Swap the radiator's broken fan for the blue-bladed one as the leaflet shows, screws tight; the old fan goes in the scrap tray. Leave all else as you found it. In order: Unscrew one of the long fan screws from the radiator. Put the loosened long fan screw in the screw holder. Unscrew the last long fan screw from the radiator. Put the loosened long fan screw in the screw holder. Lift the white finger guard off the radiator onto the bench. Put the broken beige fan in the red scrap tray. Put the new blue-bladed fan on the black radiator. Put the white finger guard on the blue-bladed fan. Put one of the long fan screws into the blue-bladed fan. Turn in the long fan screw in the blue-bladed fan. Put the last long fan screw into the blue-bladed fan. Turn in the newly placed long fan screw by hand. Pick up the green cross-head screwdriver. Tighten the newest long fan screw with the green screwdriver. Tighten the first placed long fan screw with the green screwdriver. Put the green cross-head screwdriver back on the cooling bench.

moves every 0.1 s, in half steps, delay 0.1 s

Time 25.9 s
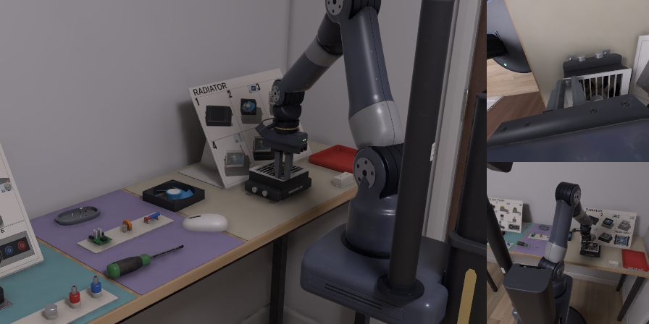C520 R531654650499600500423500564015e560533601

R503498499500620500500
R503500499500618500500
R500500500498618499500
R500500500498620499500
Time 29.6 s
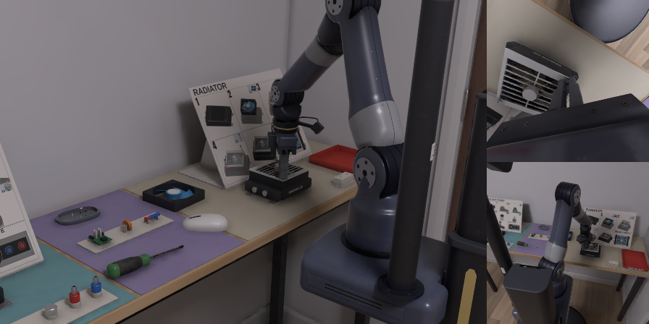C520 R531654650500600500518500402008e560533601

R500500500500382500500
R500500500500380500500
R500500500500380500500
R500500500500382500500
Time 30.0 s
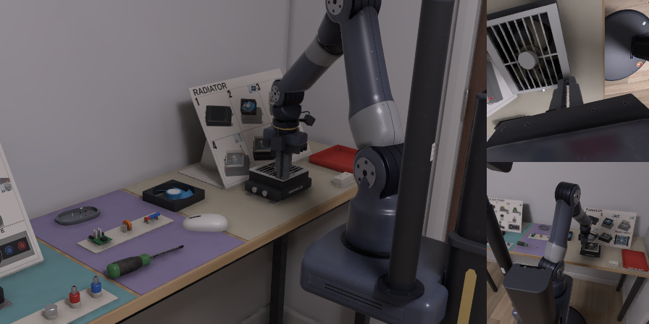C520 R531654650500600501588500452008e560533601

R500500500500382500500
R500500500500382500500
R500500500500382500500
R500500500500382500500
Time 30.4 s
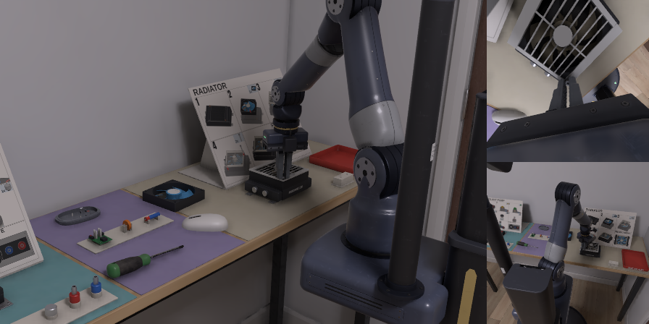C520 R531654650500600501592500538008e560533601

R500500500500382500500
R500500500500380500500
R500500500500380500500
R500500500500380500500
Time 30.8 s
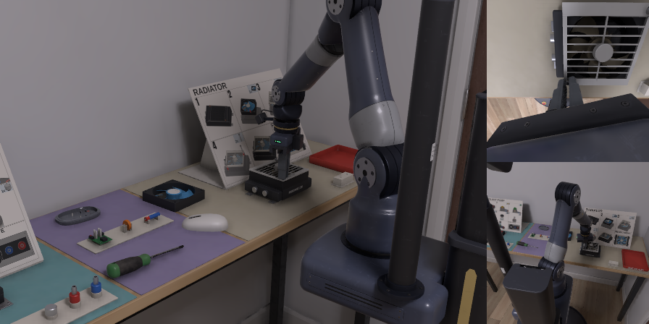C520 R531654650499600501529500596008e560533601

R500500500500382500500
R500500500500380500500
R500500500500382500500
R501502498500380500500
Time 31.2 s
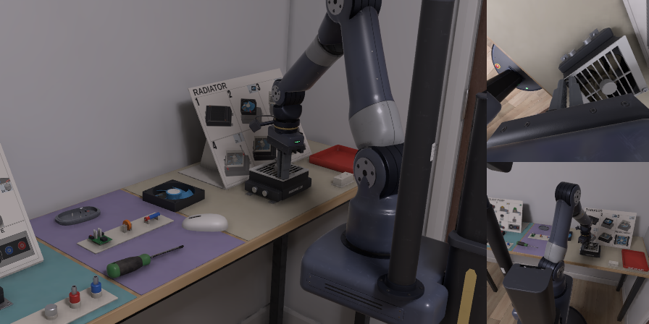C520 R531654650500600500444500583008e560533601

R501502498500380500500
R501502498500382500500
R501502498500384500510
R501502498500420500508
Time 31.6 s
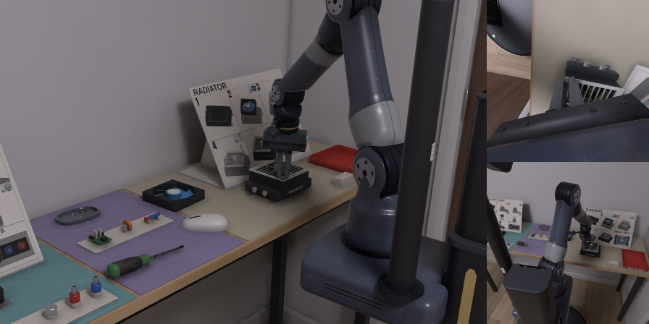C520 R531654650500600500400500508008e560533601

R500500500500466500500
hold
R500498500500504500500
R501500498500542500500
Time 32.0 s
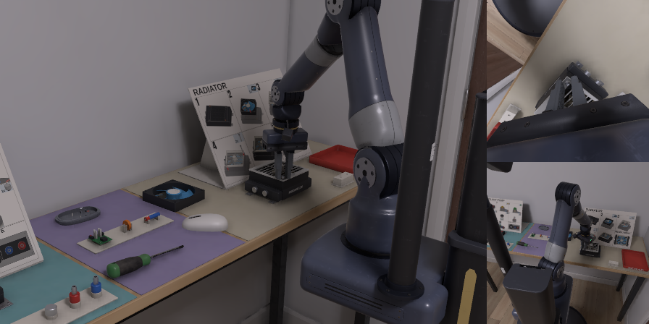C520 R531654650500600500404500472016e560533601

R501500498500588500500
R500498500500612500500
R502498501500618500500
R502500501500620500500
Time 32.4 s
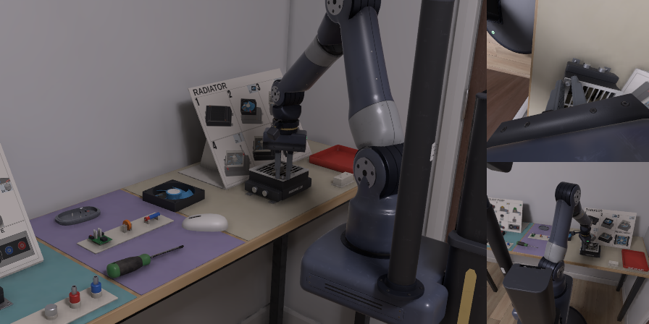C520 R531654650500600500403500525016e560533601

R501500498500618500500
R501500498500620500500
R500498500500620500500
R500498500500618500500
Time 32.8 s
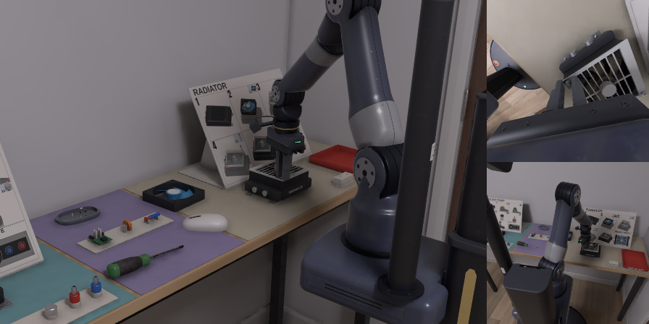C520 R531654650499600500459500591016e560533601

R500500500500620500500
R501500498500620500500
R503500499500618500500
R503498499500618500500
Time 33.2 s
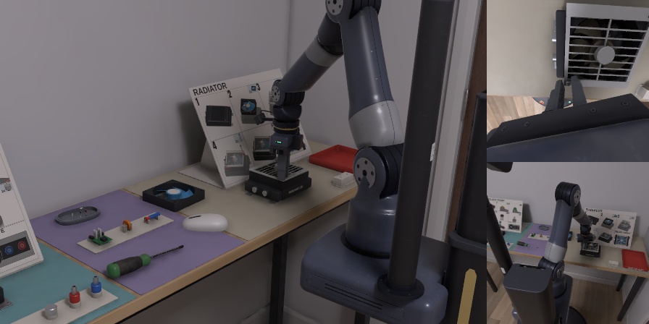C520 R531654650499600501546500589016e560533601

R500500500500620500500
R500500500500620500500
R500500500500618500500
R501498498500620500500
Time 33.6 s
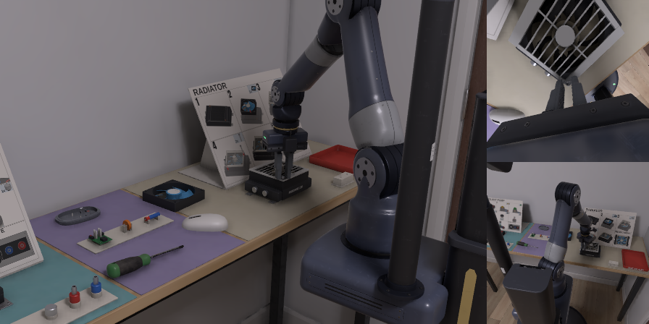C520 R531654650500600501598500521016e560533601

R501498498500618500500
R503500499500618500500
R502500501500620500500
R500500500500620500500
